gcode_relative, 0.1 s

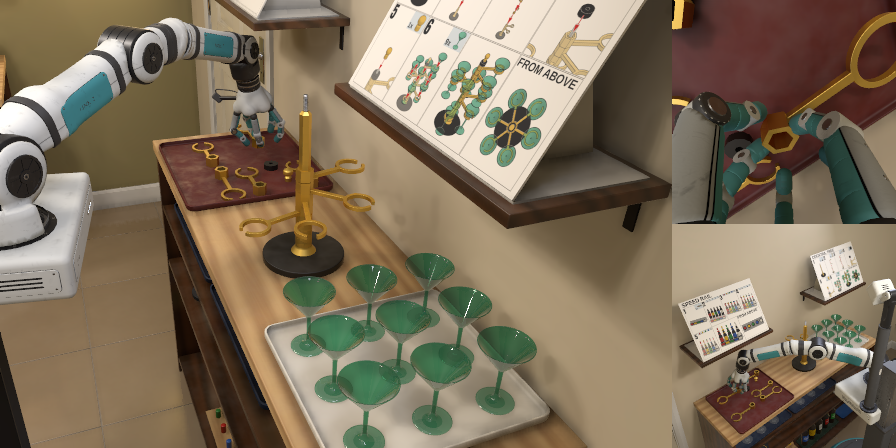R 549 634 929, 19 15 -97, 97 14 21, 69, tips 0 -39 146, 21 -7 148, 26 36 146, -26 36 147, -20 -7 149. Base. Camera 351 -1014 1587, 21 85 -49, 97 -23 4

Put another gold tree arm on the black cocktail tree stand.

G91 G1 X-1.6 Y-3.6 Z1.5 A0.0 B0.0 C0.0 S70.1
